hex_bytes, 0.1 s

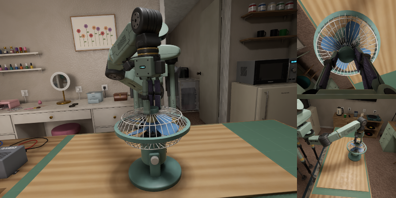R -1 125 485, -1 100 -1, 42 2 91, 46. Base. Camera 366, -1 21 98, 100 6 0

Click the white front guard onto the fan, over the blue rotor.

8008008008008008007E7800800800
